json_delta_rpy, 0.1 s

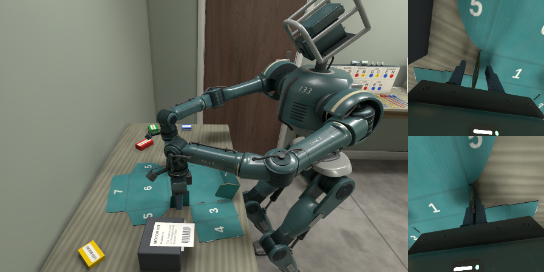R 577 -90 33, -8 1 -100, -7 -100 0, 2. L 594 140 32, 0 1 -100, -7 -100 -1, 45. Base. Camera 682 750 635, -24 -84 -49, -97 26 2

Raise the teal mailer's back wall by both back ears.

{"right": {"position": {"x": -0.8, "y": -0.3, "z": 0.8}, "rotation": {"roll": -0.1, "pitch": -1.8, "yaw": -0.2}, "grip": 0.00}, "left": {"position": {"x": -1.9, "y": 0.2, "z": 1.5}, "rotation": {"roll": -0.1, "pitch": 0.9, "yaw": 0.2}}}
